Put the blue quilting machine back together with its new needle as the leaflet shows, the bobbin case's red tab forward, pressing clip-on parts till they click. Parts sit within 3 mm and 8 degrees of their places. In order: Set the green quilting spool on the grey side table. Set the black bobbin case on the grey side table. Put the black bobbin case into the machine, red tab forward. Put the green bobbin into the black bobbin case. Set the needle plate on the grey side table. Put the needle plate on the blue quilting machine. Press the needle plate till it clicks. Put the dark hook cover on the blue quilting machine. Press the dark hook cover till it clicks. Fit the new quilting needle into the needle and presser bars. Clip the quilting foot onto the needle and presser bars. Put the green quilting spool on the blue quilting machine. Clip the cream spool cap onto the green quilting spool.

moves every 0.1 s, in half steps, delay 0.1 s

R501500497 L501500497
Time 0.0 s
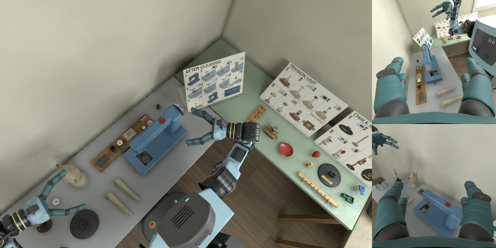C566 R533697329406528517515490598112t519434631i519566631m481566631r481434631e608753332 L430700268574532559557517420112t519566631i519434631m481434631r481566631e416738191

R501494497 L501494497
R501484497e500484500 L501484497e500484500
R502468499e500468500 L502468499e500468500
R504450498e500452500 L502450499e499452503
R504436498e503436503 L503436497e499442507
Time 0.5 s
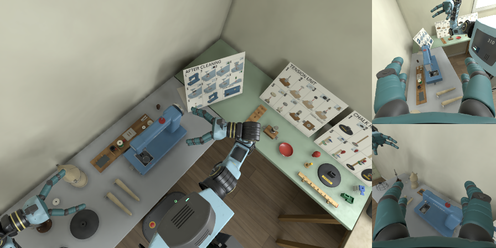C566 R533694329406528517515490598112t519434631i519566631m481566631r481434631e608749332 L430697268574532559557517420112t519566631i519434631m481434631r481566631e416734191

R503434497e503434503 L503434497e499440507
R501438497e503438501 L503438497e500442504
R501442497e500442500 L502440499e499442503
R501444497e500444500 L502442499e501444502
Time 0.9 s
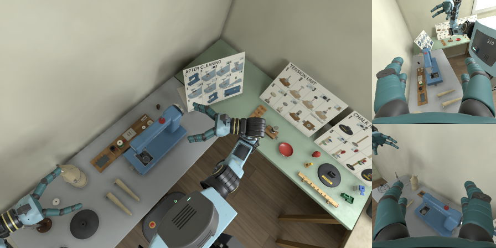C566 R533685329406528517515490598112t519434631i519566631m481566631r481434631e609740332 L430688268574532559557517420112t519566631i519434631m481434631r481566631e416727192

R501446497e500446500 L502446499e500446500
R501446497e500446500 L501446497e500448500
R501446497e500446500 L501446497e500448500
R501446497e500448500 L501446497e501448502
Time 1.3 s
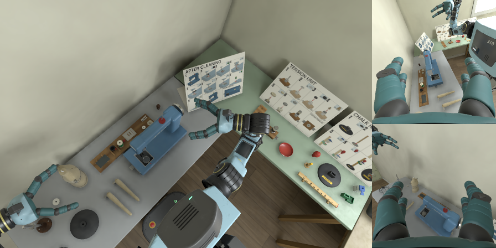C566 R533675329406528517515490598112t519434631i519566631m481566631r481434631e609729332 L430679268574532559557517420112t519566631i519434631m481434631r481566631e416716192

R502450499e497454497 L501452497e501450497
R502462499e494466496 L501462497e501456493
hold
hold
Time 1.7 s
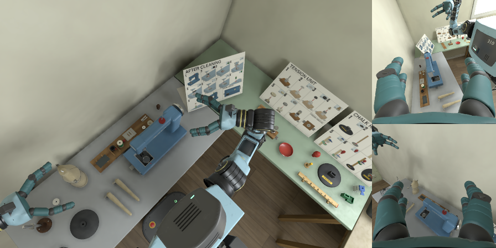C566 R533668329406528517515490598112t519434631i519566631m481566631r481434631e608724332 L430672268574532559557517420112t519566631i519434631m481434631r481566631e416710191

hold
hold
L504498498
R503498497 L506494500500500494500
L511488500500498483500
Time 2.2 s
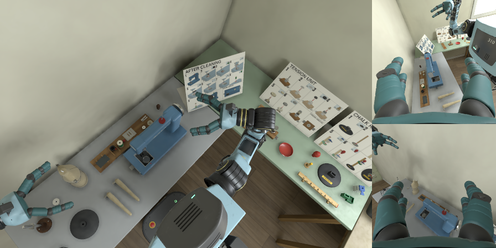C566 R533667329406528517515490598112t519434631i519566631m481566631r481434631e608723332 L430671268574532559557517420112t519566631i519434631m481434631r481566631e416709191

L516476502496496465500
L521462504492494443500
L523448504485494420500e509538496
L519432499477498397500
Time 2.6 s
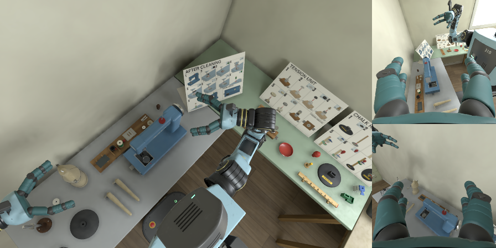C566 R533667329406528517515490598112t519434631i519566631m481566631r481434631e608723332 L432668269577522560560506420112t519566631i519434631m481434631r481566631e417710190

L507418491470504372500
L487410484461514352500e524562479
L460408475453526331500e530568473
L424414468447542312500e537572468
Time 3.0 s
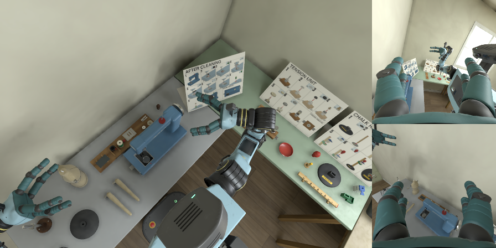C566 R533667329406528517515490598112t519434631i519566631m481566631r481434631e608723332 L434655269578482560549458423112t519566631i519434631m481434631r481566631e419718188

L387434466443560296500e544574460
L355468466444578283500e550572454
L331512472451592274500e558568446
L322566482459604266500e564562439
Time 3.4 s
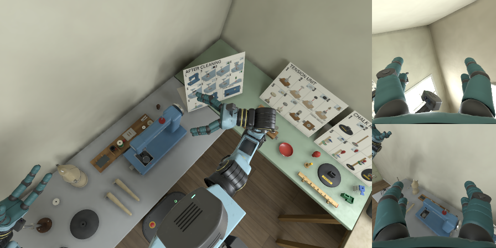C566 R533667329406528517515490598112t519434631i519566631m481566631r481434631e608723332 L415642263536427558447433448112t519566631i519434631m481434631r481566631e427731179

L331620493471608259500e569554435
L356670502483606256500
L395710508491598255500e576536432
L444738510499586259500e575524430
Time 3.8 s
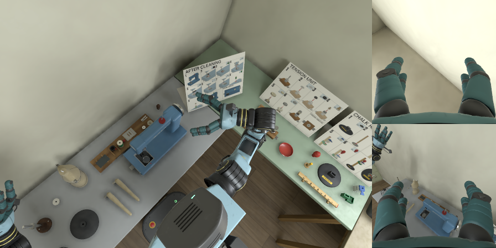C566 R533667329406528517515490598112t519434631i519566631m481566631r481434631e608723332 L389656262479429567403525496112t519566631i519434631m481434631r481566631e435736171

L496752506501570264500e574512431
L542748498497552275500e568502433
L583732488492536289500e563490438
L613708476484524306500e556482441
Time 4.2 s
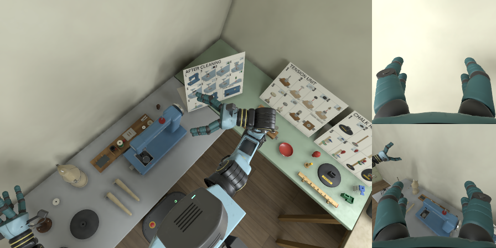C566 R533667329406528517515490598112t519434631i519566631m481566631r481434631e608723332 L384700264451491587518596521112t519566631i519434631m481434631r481566631e450739158

L631678466479514327500e549476445
L635646460473506349500e539474454
L628614459472502373500e532472461
L611584459472500399500e522474469
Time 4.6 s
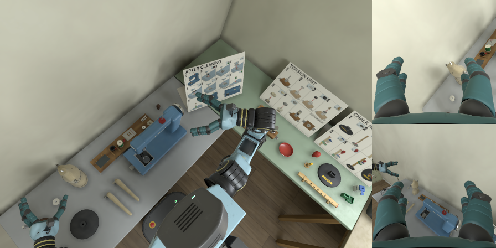C566 R533667329406528517515490598112t519434631i519566631m481566631r481434631e608723332 L402727260470534589586550510112t519566631i519434631m481434631r481566631e457737151

L588558466476500425500e514478477
L561536475482500451500e507484484
L533518486
hold
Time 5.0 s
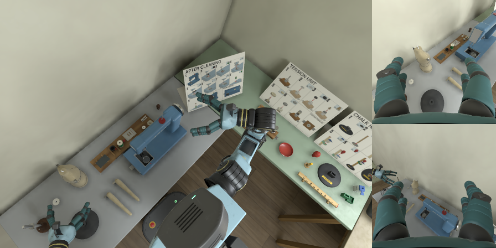C566 R533667329406528517515490598112t519434631i519566631m481566631r481434631e608723332 L419740254492556583600503507112t519566631i519434631m481434631r481566631e461734146

L504500498498502496500
hold
hold
hold
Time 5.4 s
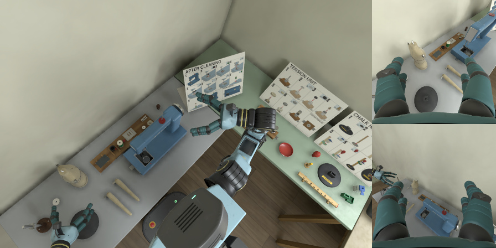C566 R533667329406528517515490598112t519434631i519566631m481566631r481434631e608723332 L420740253494557582600500507112t519566631i519434631m481434631r481566631e460733146

B501499500
L501500497 B505493501
B510483502
B517473503
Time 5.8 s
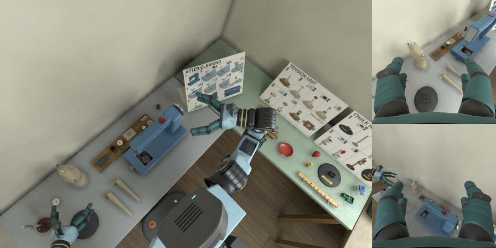C566 R533667329406528517515490598112t519434631i519566631m481566631r481434631e608723333 L420740254495557582600500507112t519566631i519434631m481434631r481566631e461733148

B523464503
B528456504
B532449505
B535444506
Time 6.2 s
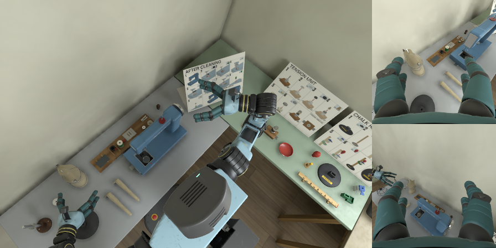C566 R537667348405528516514490599112t519434631i519566631m481566631r481434631e612723356 L424740271494557582600500508112t519566631i519434631m481434631r481566631e467733168

B537442506
B537441506
B537442506
B535445506
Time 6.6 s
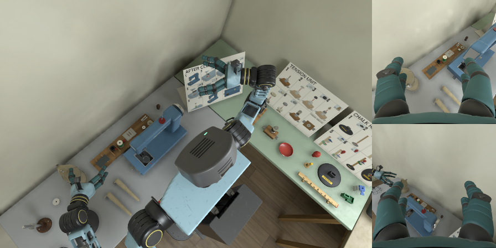C566 R542667376405528514512490599112t519434631i519566631m481566631r481434631e616723385 L430741297492557582600500510112t519566631i519434631m481434631r481566631e475734195

B532450505
B528457504
B523464503
B517473503
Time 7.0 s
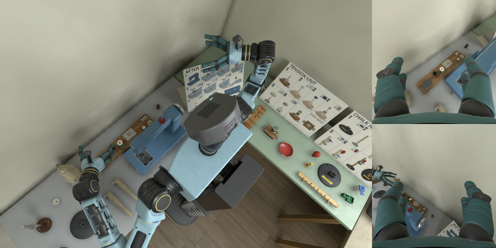C566 R545667400405528513511491599112t519434631i519566631m481566631r481434631e619723407 L435740319491557581599500511112t519566631i519434631m481434631r481566631e481734215

B510483502
hold
hold
hold
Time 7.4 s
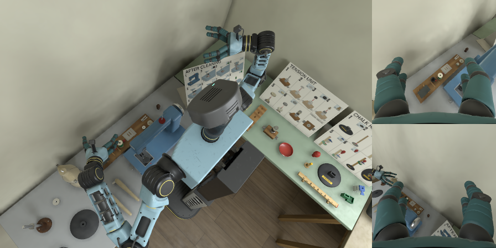C566 R546667407405528512510491599112t519434631i519566631m481566631r481434631e620723412 L436740326491557581599500511112t519566631i519434631m481434631r481566631e482734220

hold
hold
hold
hold
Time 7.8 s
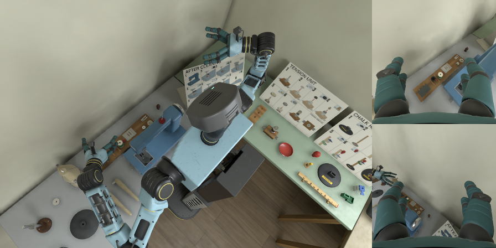C566 R546667405405528513510490599112t519434631i519566631m481566631r481434631e620723412 L436741324491557582599500511112t519566631i519434631m481434631r481566631e482734220

hold
hold
hold
hold
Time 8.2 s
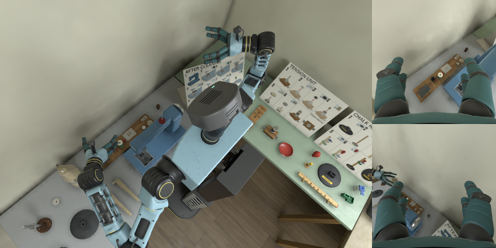C566 R546667405405528513510490599112t519434631i519566631m481566631r481434631e620723412 L436741325491557582599500511112t519566631i519434631m481434631r481566631e482734220

hold
hold
hold
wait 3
L503522507498500501500t500494500i500506500m500506500r500494500
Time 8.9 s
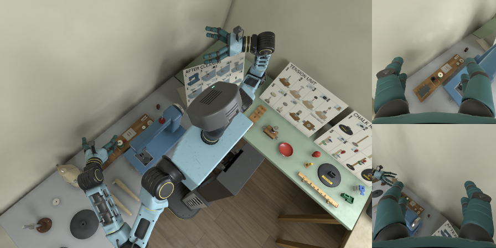C566 R546667405405528513510490599112t519434631i519566631m481566631r481434631e620723412 L436741325491557582599500511112t519566631i519434631m481434631r481566631e482734220

L507546517496500500500t500488500i500512500m500512500r500488500
L511578528494500500500t500488500i500512500m500512500r500488500
L514600535491500499500t500489500i500511500m500511500r500489500
L515614542491500499500t500489500i500511500m500511500r500489500
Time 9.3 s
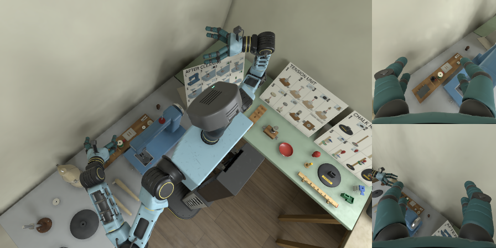C566 R546667405405528513510490599112t519434631i519566631m481566631r481434631e620723412 L437748328491559580599500511093t519554631i519445631m481445631r481555631e481733220

L515620543490500497500t500489500i500511500m500511500r500489500
L515624543491500499500t500489500i500511500m500511500r500489500
L517624543491500499500t500489500i500511500m500511500r500489500
L519624542489500500500t500489500i500511500m500511500r500489500
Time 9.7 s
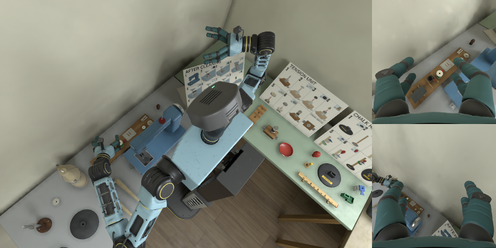C566 R546667406405528513510490599112t519434631i519566631m481566631r481434631e620723412 L439768335491563577599500511068t519541631i519457631m481457631r481543631e476736224

L522624543488500498500t500490500i500511500m500511500r500489500
L521618541488500498500t500495500i500505500m500505500r500495500
L522610538489500500500t500497500i500505500m500505500r500495500
L522592532491500499500t500496499i500505499m500505499r500495499
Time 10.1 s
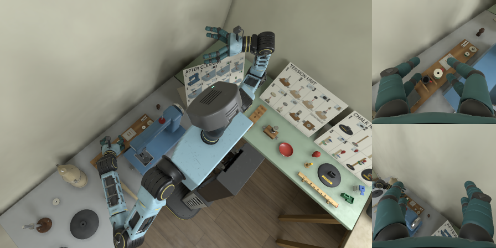C566 R546667406405528513510490599112t519434631i519566631m481566631r481434631e620723412 L441785341492567574599500511048t519531631i519467632m481467632r481533632e476742230

L521574526491500499500t500489498i500515497m500515497r500484497
L517548515t500496499i500506499m500506499r500494499
L509526507t500503500i500499500m500499500r500501500
Lt500506501r500506501
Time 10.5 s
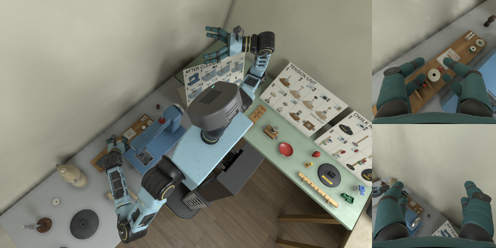C566 R546667406405528513510490599112t519434631i519566631m481566631r481434631e620723412 L444798346492570571599500511031t519523630i519476630m481476630r481523630e478749237

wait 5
L501498497
L500498496
hold
hold
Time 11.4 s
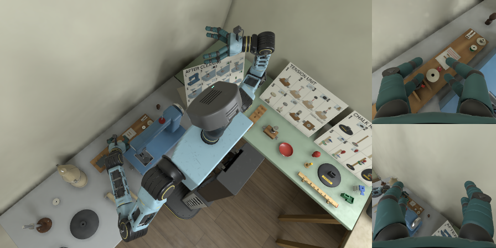C566 R546667406405528513510490599112t519434631i519566631m481566631r481434631e620723412 L445799346492571570599500511042t519529631i519471631m481471631r481529631e478750237

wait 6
L501508502
L498518505500498500500
L497526508
L497528508
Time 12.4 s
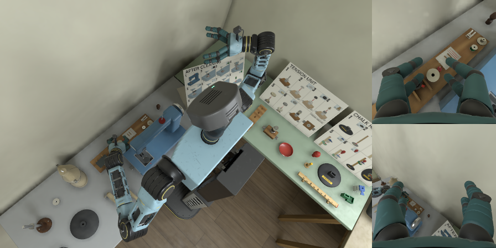C566 R546667406405528513510490599112t519434631i519566631m481566631r481434631e620723412 L444801346492571570599500512042t519529631i519471631m481471631r481529631e479751238

L498526505
L498522501
hold
L501508497
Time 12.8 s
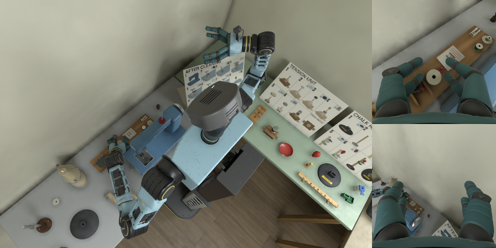C566 R546667406405528513510490599112t519434631i519566631m481566631r481434631e620723412 L444805347491571570599500512042t519529631i519471631m481471631r481529631e479752240

hold
hold
hold
Lt500494500i500505500m500505500r500495500
Lt500490500i500510500m500510500
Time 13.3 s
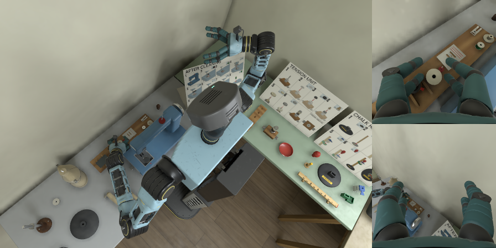C566 R546667406405528513510490599112t519434631i519566631m481566631r481434631e620723412 L444806347491571570599500512042t519529631i519471631m481471631r481529631e479752240

Lt500495500i500504500m500506500
Lt500495500i500504500m500504500r500495500
Li500503500m500503500r500495500
Lr500495500
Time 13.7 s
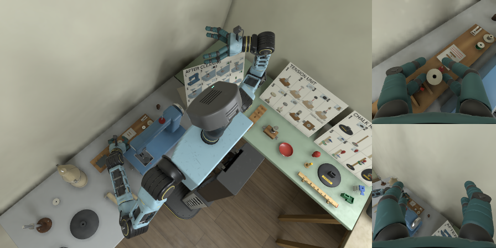C566 R546667406405528513510490599112t519434631i519566631m481566631r481434631e620723412 L444806347491571570599500512029t519522631i519477631m481478631r481524631e479752240

Lt500494498i500510497m500510497r500490497
Lt500486494i500521492m500522491r500478491
Lt500483492i500525488m500529487r500472487
L501492497t500505502i500494502m500502500r500498500
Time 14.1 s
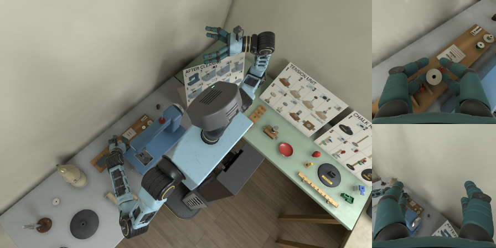C566 R546667406405528513510490599112t519434631i519566631m481566631r481434631e620723412 L444806347491571570599500512012t519515629i519486629m481479631r481521631e479752240

L501482497i500486506m500501501
L501464497m500502501r500498501
L501452497r500496500
L500458500m500504500
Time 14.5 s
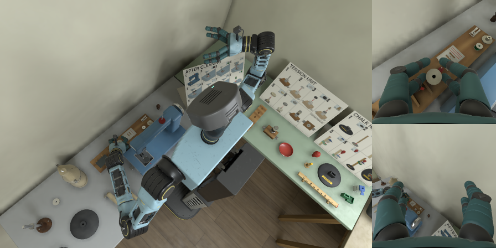C566 R546667406405528513510490599112t519434631i519566631m481566631r481434631e620723412 L444804347491571570599500512018t519518631i519484630m481478632r481522631e479751240

L500474500m500505499r500495499
Lr500495499
Lm500506499r500494499
L501498497m500506498
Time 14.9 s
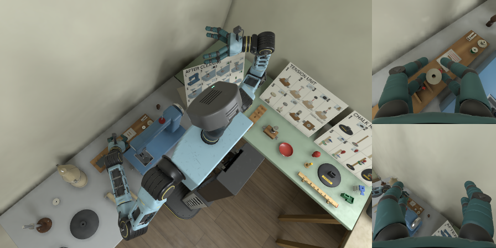C566 R546667406405528513510490599112t519434631i519566631m481566631r481434631e620723412 L444799347491571570599500512022t519519631i519481631m481478632r481522632e478751239

L501498497m500507498r500493498
L498496486501502502500
L492490464503504501500m500507498
L488488434503510501500r500492498
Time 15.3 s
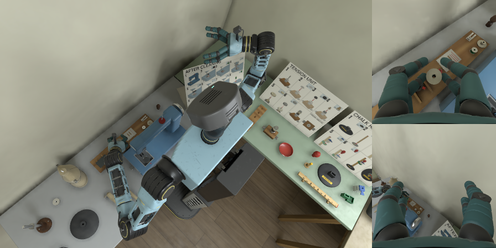C566 R546667406405528513510490599112t519434631i519566631m481566631r481434631e620723412 L444798347491571570599500512022t519519631i519481631m481479632r481522632e478750238

L486488406504514500500m500508497r500492497
L495496387503516501500
L509506380502518499500r500491497
L526522384500518500500m500509497
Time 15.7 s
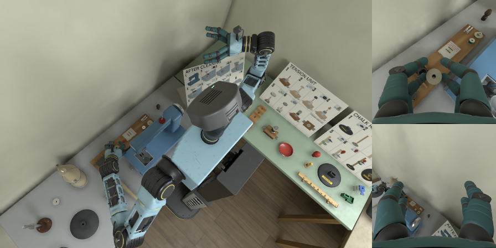C566 R546667406405528512510490599112t519434631i519566631m481566631r481434631e620723412 L442797332496569572600500505022t519519631i519481631m481479631r481521632e475735224

L541532395498518501500r500490497
L546538412498518501500
L544536428496514500500m500510497
L533532448497510499500r500489497
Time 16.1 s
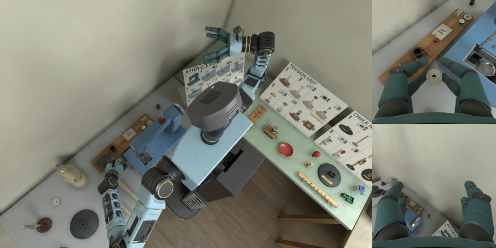C566 R546667405405528512510490599112t519434631i519566631m481566631r481434631e620723412 L447801318502570572600501496022t519519631i519481631m481479631r481521631e477727218

L522528469497506499500
L511524485m500511497
L505520496r500488496
L499516498
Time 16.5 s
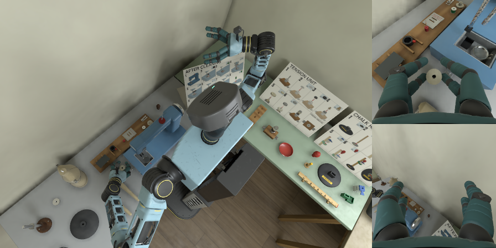C566 R546667405405528513510490599112t519434631i519566631m481566631r481434631e620723412 L452805311506570571600500492022t519519631i519481631m481479631r481521631e480726216

Lm500512497
Lr500487496
hold
Lm500513496
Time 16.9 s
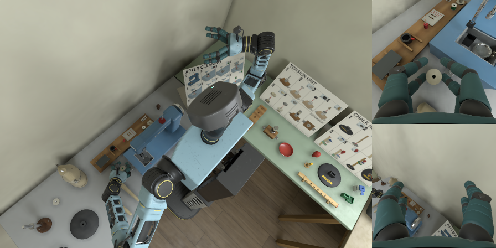C566 R546667405405528513510490599112t519434631i519566631m481566631r481434631e620723412 L452808311506571571600500491022t519519631i519481631m481479632r481521631e481727217

Lr500487496
Lt500506500i500493500m500507497r500493497
Lt500508500i500491500m500504497r500496497
Lm500503497r500497497
Lm500502498r500498498
Lm500501499r500499499
